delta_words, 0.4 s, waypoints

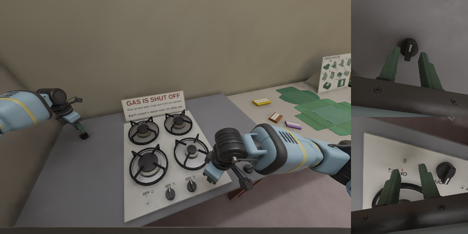R 143 480 178, 0 100 0, -70 0 -71, 31. L -511 489 421, 1 100 1, 89 0 -46, 31. Base. Head 0 44. Camera 552, 0 69 73, 100 0 0

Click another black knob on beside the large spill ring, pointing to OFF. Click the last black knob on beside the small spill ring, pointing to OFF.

R right 85 down 1 away 25 ccw 29 L right 0 B500501500 E500498
